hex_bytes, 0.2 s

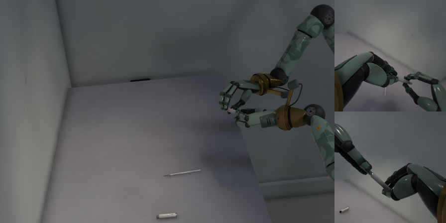R 107 787 1351, -61 59 -53, -63 -76 -13, 6, tips 13 30 104, 18 48 105, 4 48 105. L 138 770 1292, -47 24 85, 86 -11 50, 0, tips 13 -32 104, 18 -44 105, 3 -47 105. Camera 1022, -4 50 86, 100 8 0

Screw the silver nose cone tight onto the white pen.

800800800800800800FFF8008008008008008008008008007FD80A8018037ED966FFF800800800800800800800800800
